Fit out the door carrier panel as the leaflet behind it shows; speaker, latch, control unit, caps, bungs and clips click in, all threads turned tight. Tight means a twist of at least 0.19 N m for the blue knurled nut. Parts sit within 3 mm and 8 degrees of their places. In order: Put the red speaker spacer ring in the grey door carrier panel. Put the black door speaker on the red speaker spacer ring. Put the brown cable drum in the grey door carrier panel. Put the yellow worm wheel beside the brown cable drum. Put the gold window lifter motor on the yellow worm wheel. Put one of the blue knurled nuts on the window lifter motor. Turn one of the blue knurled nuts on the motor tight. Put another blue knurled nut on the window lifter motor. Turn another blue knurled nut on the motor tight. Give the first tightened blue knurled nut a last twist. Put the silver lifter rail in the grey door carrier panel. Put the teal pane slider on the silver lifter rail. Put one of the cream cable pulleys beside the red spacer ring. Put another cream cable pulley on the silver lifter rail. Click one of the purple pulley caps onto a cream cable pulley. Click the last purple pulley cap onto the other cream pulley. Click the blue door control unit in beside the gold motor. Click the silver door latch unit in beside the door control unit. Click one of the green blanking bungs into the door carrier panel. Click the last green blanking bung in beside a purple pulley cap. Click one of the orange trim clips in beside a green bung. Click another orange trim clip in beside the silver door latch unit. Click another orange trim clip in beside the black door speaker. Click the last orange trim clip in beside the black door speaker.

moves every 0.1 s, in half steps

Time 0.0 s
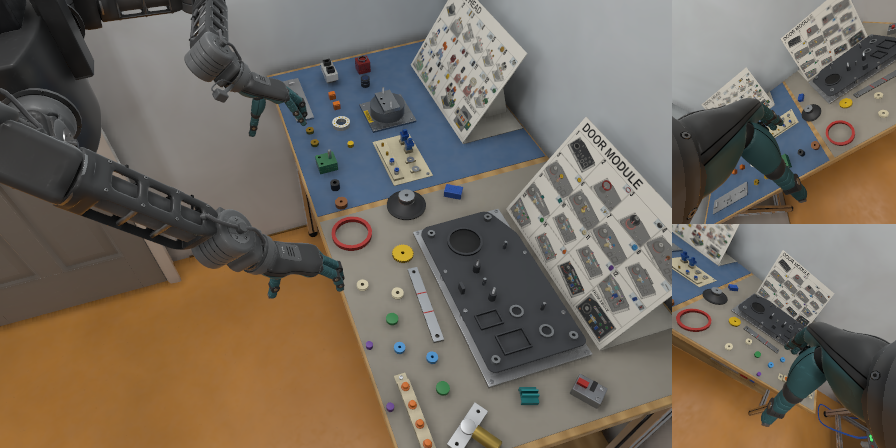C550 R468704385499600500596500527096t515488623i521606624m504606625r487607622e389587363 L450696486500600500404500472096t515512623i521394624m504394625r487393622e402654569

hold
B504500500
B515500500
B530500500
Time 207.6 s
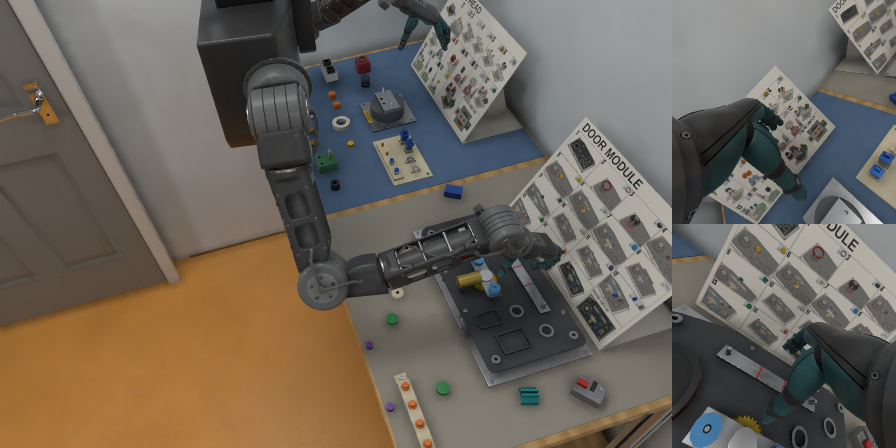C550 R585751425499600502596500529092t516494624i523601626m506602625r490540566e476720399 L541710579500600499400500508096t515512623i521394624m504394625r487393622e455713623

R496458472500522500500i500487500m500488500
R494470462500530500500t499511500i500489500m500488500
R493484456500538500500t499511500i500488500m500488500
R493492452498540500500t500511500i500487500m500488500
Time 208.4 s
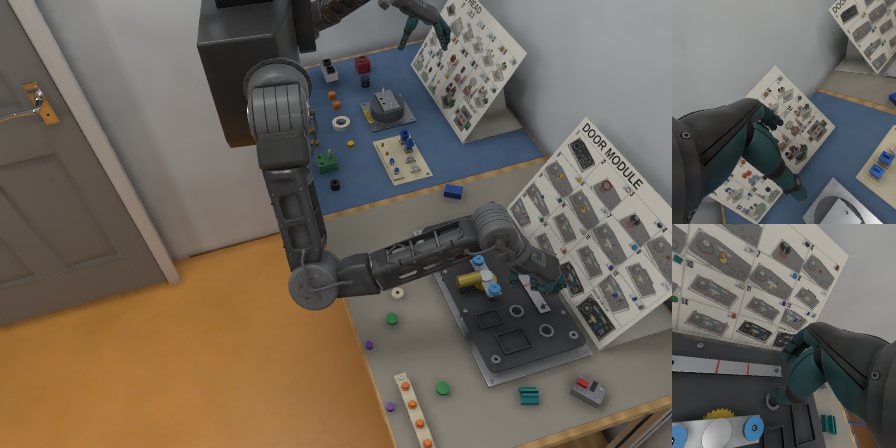C550 R583746407500600502598501479050t515514625i524578625m506580625r490540566e472722400 L541710579500600499400500508096t515512623i521394624m504394625r487393622e455713623

R491510454498540502500t500502500i500499500m500498500r500501500
R493510452498540500500t500507499i500496500m500496499r500500499
R493512452498538500500t501500500i500501500m500500501r500500501
R493512452500538500500t500499500m500499500
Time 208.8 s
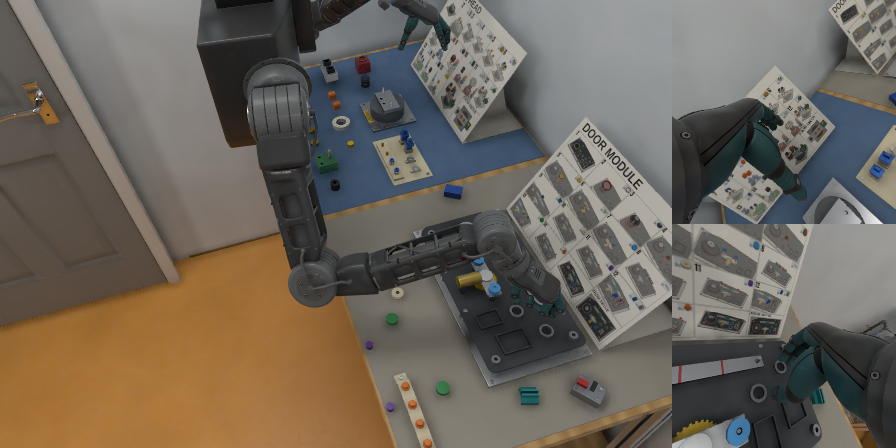C550 R581748397499600501588501453043t515519624i524576625m506577625r490540566e472724403 L541710579500600499400500508096t515512623i521394624m504394625r487393622e455713623

R493512452500540500500
R493514452498540500500
R493514454498540500500
R493514454498538500500
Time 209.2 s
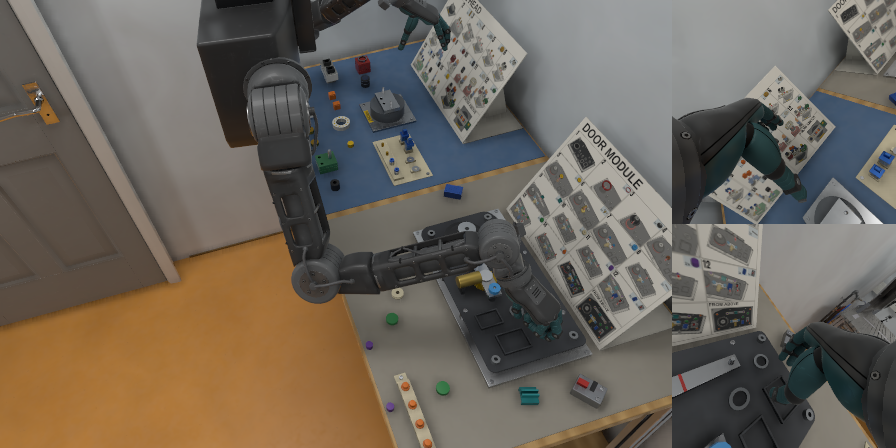C550 R580751388500600501572501430045t515517624i524577625m506576625r490540566e473726406 L541710579500600499400500508096t515512623i521394624m504394625r487393622e455713623

R493512452498538500500
R493514452498540500500
R493512452500540500500
R493514454500540500500
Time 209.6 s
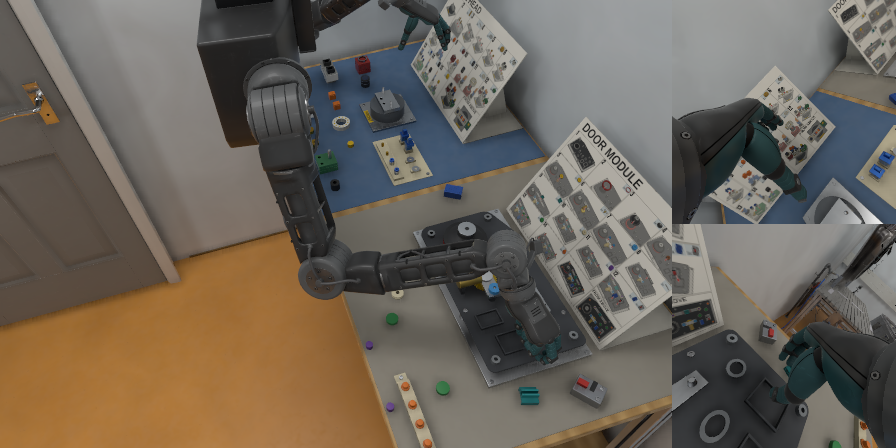C550 R579754378500600501550501413045t515517624i524577625m506576625r490540566e477726409 L541710579500600499400500508096t515512623i521394624m504394625r487393622e455713623

R493512452498538500500
R493514452498538500500
R493514452498540500500
R493516452500540500500
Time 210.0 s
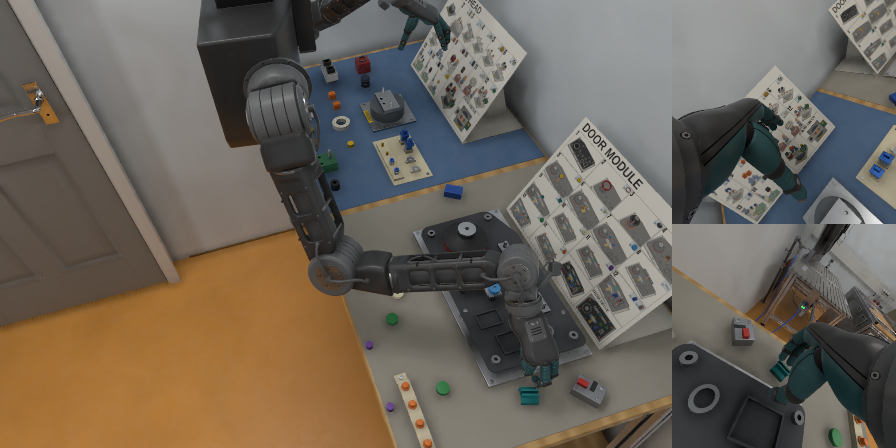C550 R577757368500600500524500403045t515517624i524577625m506576625r490540566e482726411 L541710579500600499400500508096t515512623i521394624m504394625r487393622e455713623

R493518454500538500500
R493520456500536500500
R494522464498530500500
R496522474498522500500
